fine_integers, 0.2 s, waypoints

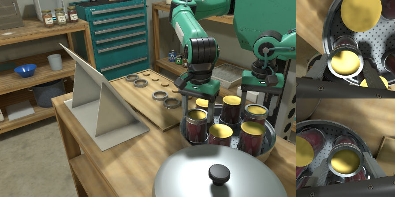R 662 155 895, 0 0 -100, 38 -93 0, 70. L 497 249 896, 0 1 -100, 58 -82 -1, 71. Base. Camera 1136 624 1326, -47 -74 -49, -83 56 -5
66205,15508,89507,30796,6054,-14,7045,49695,24894,89553,-29881,-9493,-4,7091,0,0,0

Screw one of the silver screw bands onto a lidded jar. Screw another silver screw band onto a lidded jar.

66252,15547,88921,31339,-1576,-38,6055,49643,24973,88958,-31346,-1985,103,6201,0,0,-3
